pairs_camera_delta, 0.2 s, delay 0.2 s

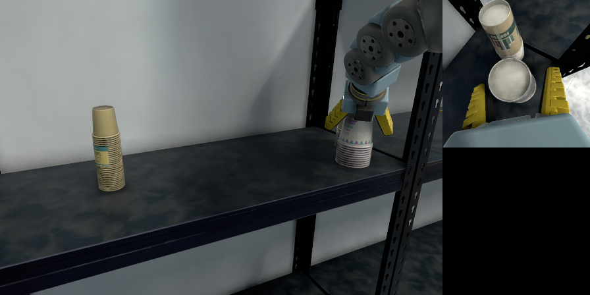R 308 -44 788, 19 50 84, 95 11 -28, 92. Camera 316, 0 -94 -35

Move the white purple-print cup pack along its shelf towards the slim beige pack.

position x=-1 y=-1 z=+1 rotation rx=+0.2 ry=-0.1 rz=-0.1 grip=-40
